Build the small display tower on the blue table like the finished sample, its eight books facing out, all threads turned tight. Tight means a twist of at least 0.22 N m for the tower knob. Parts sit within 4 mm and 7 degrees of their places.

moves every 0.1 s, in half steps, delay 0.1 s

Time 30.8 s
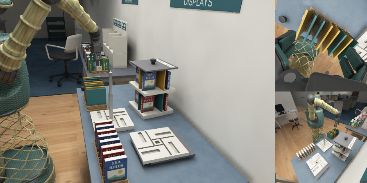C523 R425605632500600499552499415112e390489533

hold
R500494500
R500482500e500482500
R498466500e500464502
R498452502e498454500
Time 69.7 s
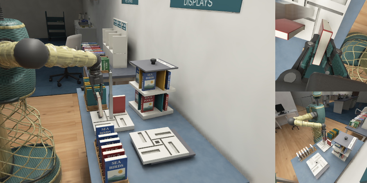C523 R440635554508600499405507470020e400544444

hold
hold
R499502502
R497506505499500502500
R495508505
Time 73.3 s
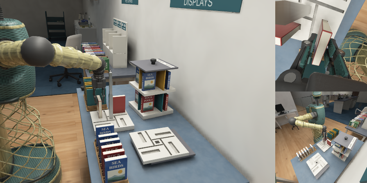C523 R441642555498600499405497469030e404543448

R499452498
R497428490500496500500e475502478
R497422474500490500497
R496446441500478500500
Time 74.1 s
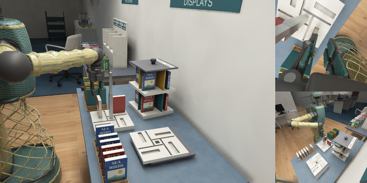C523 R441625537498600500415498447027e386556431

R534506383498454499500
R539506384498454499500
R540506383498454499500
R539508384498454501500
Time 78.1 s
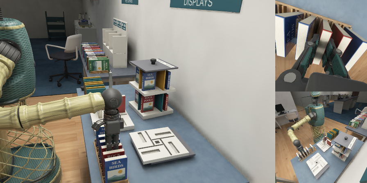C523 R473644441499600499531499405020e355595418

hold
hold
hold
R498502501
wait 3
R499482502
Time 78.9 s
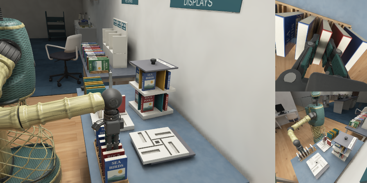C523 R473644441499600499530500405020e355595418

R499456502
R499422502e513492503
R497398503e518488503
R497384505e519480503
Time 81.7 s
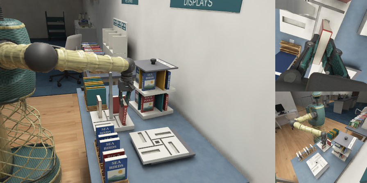C523 R481636534492600502595507531020e406547449

hold
hold
hold
hold
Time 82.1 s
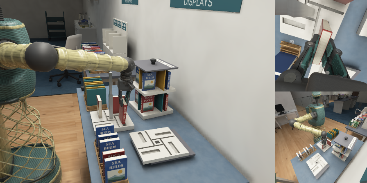C523 R481635536492600501595507531020e407546450

hold
hold
hold
R500498500
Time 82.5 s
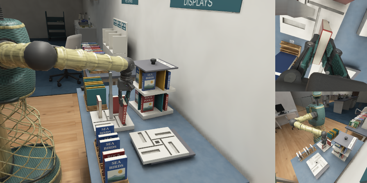C523 R481636535492600501595507531020e406547449

R498496501
R499498498
hold
hold
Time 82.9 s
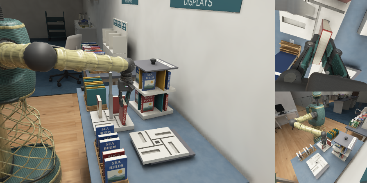C523 R481636534492600501595507530020e406547449

hold
hold
R501500504
R502502506
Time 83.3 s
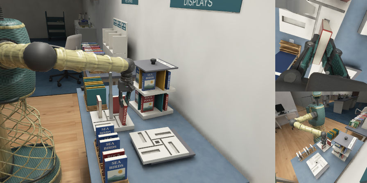C523 R481636534492600501595507530020e406547448

R504506505499500498500
R505508503
R508504498
R510502497
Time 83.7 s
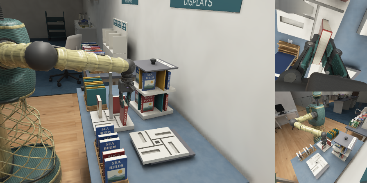C523 R482638535493600501595507530020e407547449

R504504499499500496500
R498506499498500492500
R492506500497498490500
R491508498497498490500
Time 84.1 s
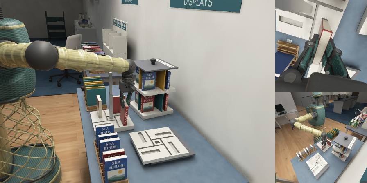C523 R483638535494600501595506530020e407547449

R491508498497500490500
R491512498500500492500
R496516499
R498520499
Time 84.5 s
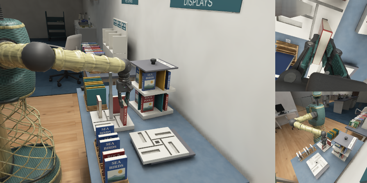C523 R481638535500600500595500531020e405548447

R503500497
hold
hold
hold
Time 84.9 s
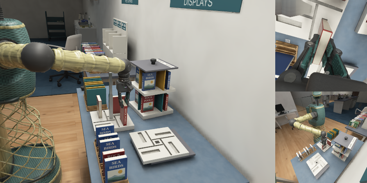C523 R481638535500600501595500531020e404548447

hold
R498496501496500499500
R499492498
R499484498496500501500
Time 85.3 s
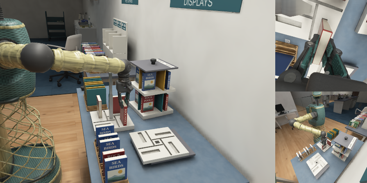C523 R481638535500600501595500531020e404548447

R499480502495500504500
R496484509496500509500
R497490511499500511500
hold
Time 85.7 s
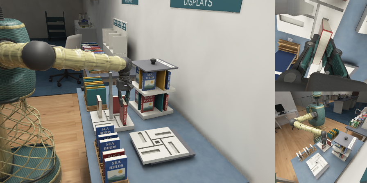C523 R481635535497600499595504531020e405546448

hold
hold
hold
hold
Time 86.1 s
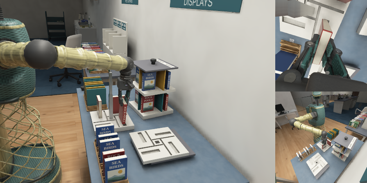C523 R481635535494600499595506531020e406546449

hold
hold
R497496503
R495494505
hold
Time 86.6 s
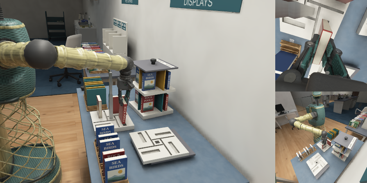C523 R480635536494600499595506531020e406545449

hold
R501498502
hold
hold
R500502500
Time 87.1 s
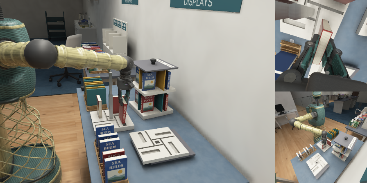C523 R480635536494600499595506531020e406545450

R504506499502500499500
R504508499
R504508499
R504508499
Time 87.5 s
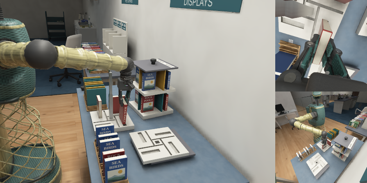C523 R481636536494600500595506531020e407546450

R506508500
R508504498
R507500496
R503500497
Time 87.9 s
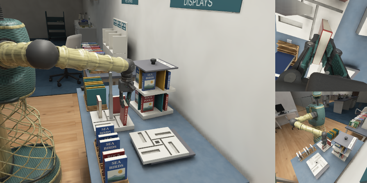C523 R483638536494600500595506531020e408546451

R496500501501500496500
R490500503500500492500
R488500503499500490500
R490502503498500492500
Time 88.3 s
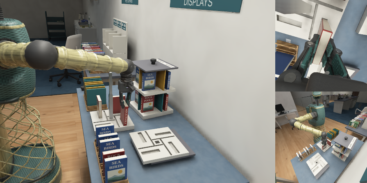C523 R482638535497600500595503531020e406546449

R493504504498500494500
R495506504
R494508502
R496508501
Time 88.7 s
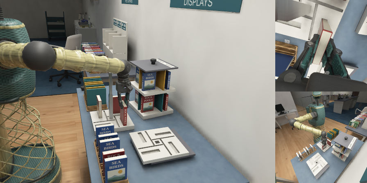C523 R481640536501600499595499531020e405547448

R499504502
R499500502500500500510
hold
hold
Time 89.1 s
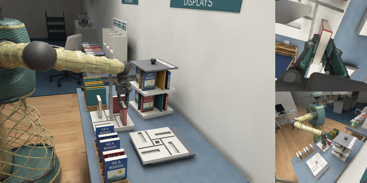C523 R480641536502600499595499531024e405547448

hold
hold
hold
R500478500
R499454498e489496491
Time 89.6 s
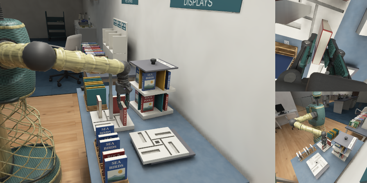C523 R480641536501600499595499531030e405547448

R499432490500506500500e481498483
R497424474500512500497
R496444441500526500500
R495474408499540502500
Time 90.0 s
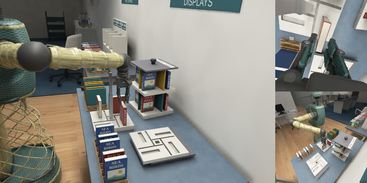C523 R480628533502600499596498526027e401547444

R494496390499548502500
R495506383498550501500
R494508381500552500500
R492506382501552502500
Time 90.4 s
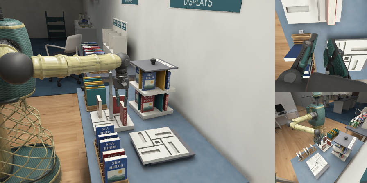C523 R479625510501600499600499493027e388556432

R492508382499552502500
R494508381498552501500
R494508381498552501500
R494506381498552501500
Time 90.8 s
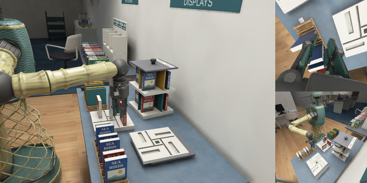C523 R478626485500600500590500456027e374572423

R494506381498552501500e454548484
R493506384498552501500
R491504384497554503500
R492504388496552501500
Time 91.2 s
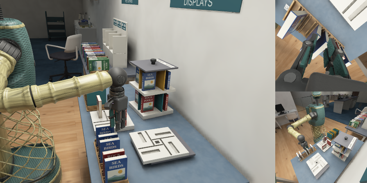C523 R477628458500600500566500425027e364584420

R493504398498546501500
R491506415498540501500
R493516450496526499500
R494524485496512499500
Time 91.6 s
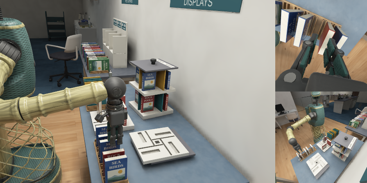C523 R477630434499600501536501407027e358590418

R495514505
R495500512498502501500
hold
hold
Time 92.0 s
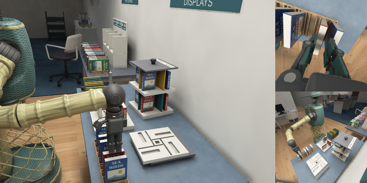C523 R477635430499600500530500405027e356591418

hold
hold
hold
hold
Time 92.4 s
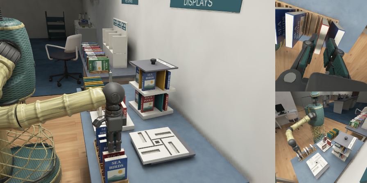C523 R476634431499600499530499405027e356591418

R500502506
R500504508
hold
hold
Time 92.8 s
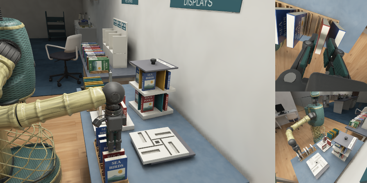C523 R476634432499600499530499405027e356591418

R501524502
R500544500
R498550501
R499542502
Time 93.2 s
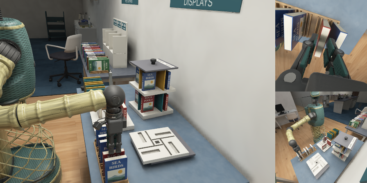C523 R476638432499600499530499405027e356591418

R499526504
R499512504
R499502504
R499500504500498500473
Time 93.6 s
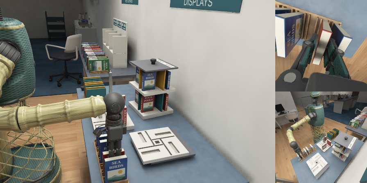C523 R476644431499600499530500405027e355592418

hold
hold
hold
hold
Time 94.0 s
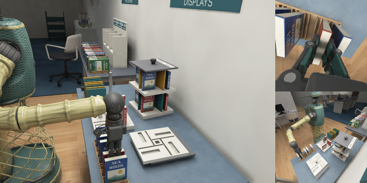C523 R476644431499600499531499405020e355592418

hold
R497478505e513494503
R497450505e518492503
R496418509e518488503
R497396518e522480504
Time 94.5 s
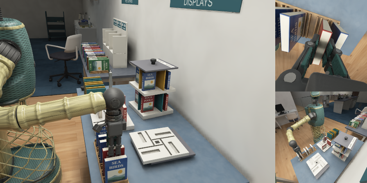C523 R476637431499600499531499405020e356592418

R491386536
R488386553502500501500
R481400576
R477416596502500501500
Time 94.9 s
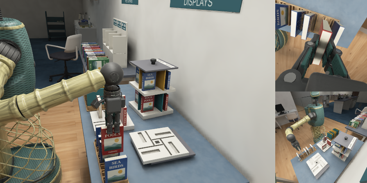C523 R474614438499600500530500405020e359589418

R473440611504500501500
R471462622
R468482625504498501500
R469494627504498501500
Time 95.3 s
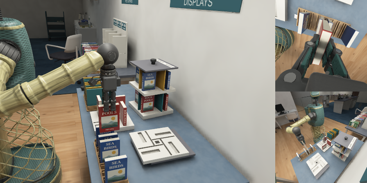C523 R468602462500600501530501405020e363584419

R470500624506500500500
R470504624
R470506624506500498500
R471508622
